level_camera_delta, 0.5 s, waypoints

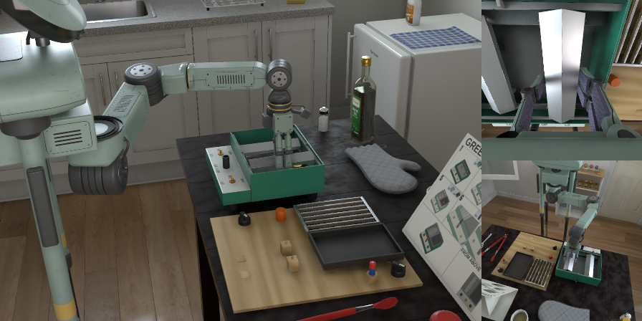R 83 822 1622, 0 100 0, 21 0 -98, 55. Base. Camera 939, -2 45 89, 100 4 0

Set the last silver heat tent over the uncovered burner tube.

R500522500500500500491 B500500500
